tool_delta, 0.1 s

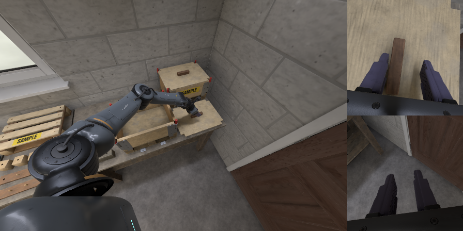R 473 559 -323, 25 71 66, 93 0 -36, 30. L 200 778 575, 57 80 20, 33 0 -94, 52. Base. Head 56 55. Camera 876, 0 82 57, 100 0 0

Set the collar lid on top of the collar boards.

R500500500 L498487503501500498500 B500500500
